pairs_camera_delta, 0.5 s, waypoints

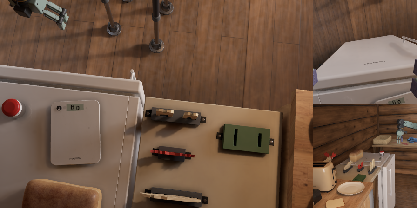R -338 -259 933, 1 17 99, 96 27 -5, 120. Base. Camera 1084, -1 -17 -99

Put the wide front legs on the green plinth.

base forward=+26 left=+5 turn_left=+0.0
